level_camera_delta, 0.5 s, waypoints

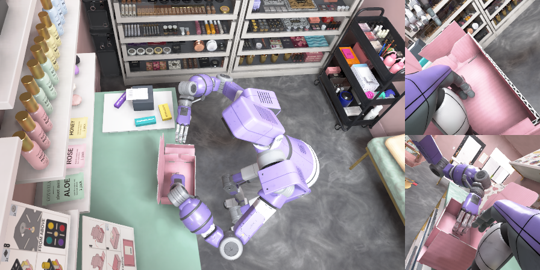R 13 1228 782, -5 93 -36, -11 -36 -93, 90, tips 15 -6 124, 21 100 126, 4 99 125, -13 100 122. L -1 1342 547, -7 100 1, 1 1 -100, 73, tips 15 -2 124, 20 -87 126, 4 -94 125, -12 -95 122. Base. Camera 2180, 7 84 54, 100 -8 0

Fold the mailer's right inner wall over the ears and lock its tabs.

R490532498453506506500t500500500i500500500m500500500r500500500 L501510500498500499504t500502500i500495499m500500499r500500500 B500500500
